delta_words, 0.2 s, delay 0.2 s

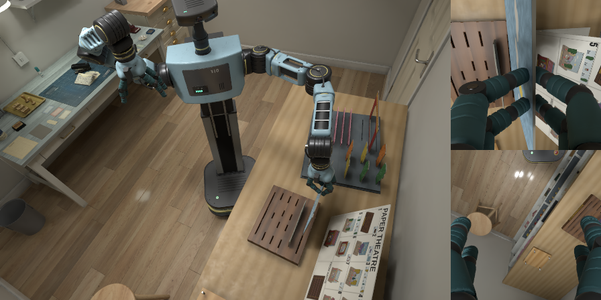R -336 533 666, 0 100 0, 100 0 8, 112, tips 19 -66 131, 19 66 131, -19 66 131, -19 -66 131. L 241 902 478, 14 98 -13, 85 -19 -50, 0, tips 19 10 132, 19 -3 127, -19 -2 126, -19 13 132. Base. Camera 1162, -10 79 60, 99 13 0

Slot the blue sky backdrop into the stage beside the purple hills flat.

R left 1 tipaway 0i500500500m500500500 L up 1 near 1 tipaway 0t500490496i500507497m500506497r500496499 B558448502
